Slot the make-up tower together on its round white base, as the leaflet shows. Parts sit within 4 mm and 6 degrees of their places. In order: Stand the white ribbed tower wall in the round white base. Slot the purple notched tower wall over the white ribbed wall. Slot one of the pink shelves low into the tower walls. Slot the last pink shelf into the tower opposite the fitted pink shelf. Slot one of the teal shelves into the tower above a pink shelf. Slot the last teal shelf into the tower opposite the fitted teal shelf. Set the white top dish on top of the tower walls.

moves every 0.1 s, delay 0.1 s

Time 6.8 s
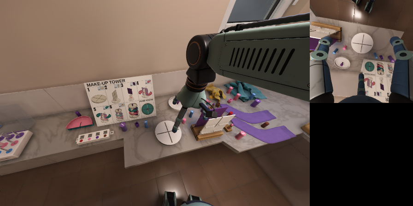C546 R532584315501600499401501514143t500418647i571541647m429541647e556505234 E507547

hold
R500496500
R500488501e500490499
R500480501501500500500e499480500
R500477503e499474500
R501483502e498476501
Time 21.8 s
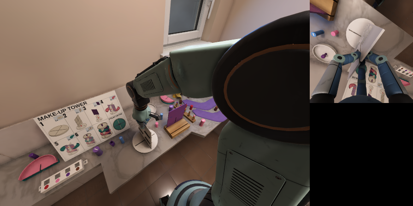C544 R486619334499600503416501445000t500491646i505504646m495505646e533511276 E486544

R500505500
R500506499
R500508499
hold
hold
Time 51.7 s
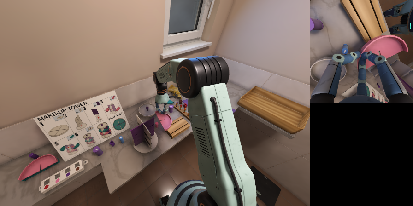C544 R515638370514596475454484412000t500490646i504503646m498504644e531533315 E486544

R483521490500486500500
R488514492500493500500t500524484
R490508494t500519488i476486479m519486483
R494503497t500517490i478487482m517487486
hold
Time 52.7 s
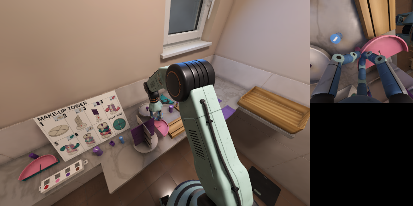C544 R508647366519596478471484406000t500489646i505503646m498504644e524536315 E486544

R493499497504501497500
R493499497503501497500
hold
R499500500501500500500
hold
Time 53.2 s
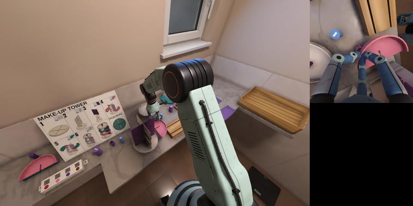C544 R505646365522596483469491405000t500489646i505503646m497504644e522535313 E486544

hold
hold
R497501498
R495502496
R494501495
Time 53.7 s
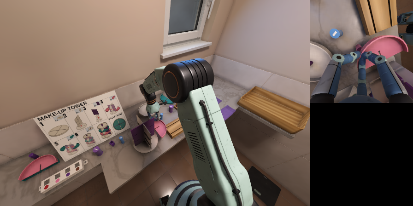C544 R504647364522596484469491405000t500489646i505503646m497504644e522535312 E486544

R493500495
R491500494
R489500492
R488499492
R489499492
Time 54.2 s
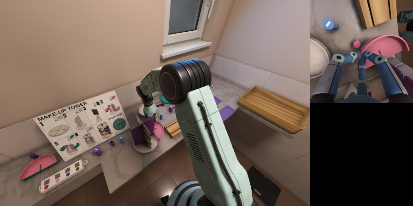C544 R499647361522596484469491405000t500489646i505503646m498504644e520534311 E486544

R491499494
R493499495
R494500496
R495500496t500519489i476486481m518486485
R495500495t500521486i474485477m521485481
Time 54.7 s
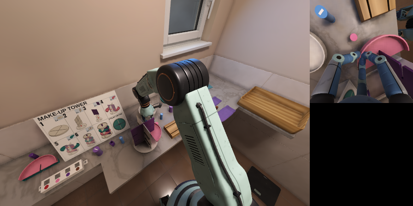C544 R495647358522596484469491405000t500489646i505503646m498504644e518534310 E486544

R495500495t500524485i471483474m524484478
R497500496t500525483i470483472m525483476
Rt500525484
hold
hold
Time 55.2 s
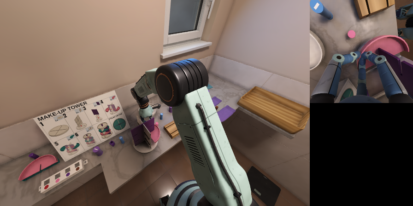C544 R493647356522596484469491405000t500490646i505503646m497504644e517533309 E486544

hold
R498499498500500501500
R495498496501500501500
R494499495501500501500
R494500495
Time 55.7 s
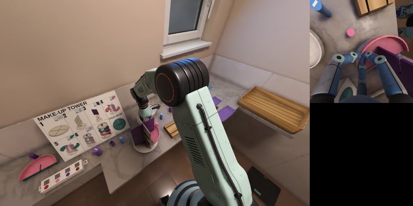C544 R492646355521597485469492405000t500490646i504503646m498504644e517533308 E486544

R494500495
R494500495
R494500496
R495500496
R497500497
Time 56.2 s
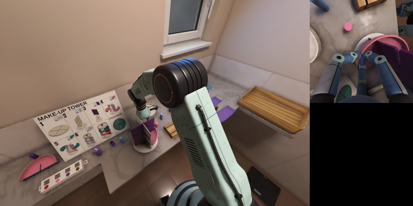C544 R489646353521597485469492405000t500490646i504503646m498504644e515532307 E486544

hold
hold
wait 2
Rt500513493i483490488m514491490
Rt500501500i499500500m501500500
Rt500498500i502501500m498501500
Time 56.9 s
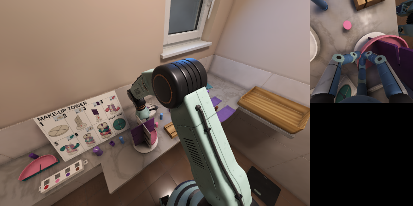C544 R488646353521597485469492405000t500489646i505503646m497504644e515532306 E486544

Rt500496500i503502500m497502500
Rt500497499m497501499
Ri500501499
Rm498502500
Rt500502500
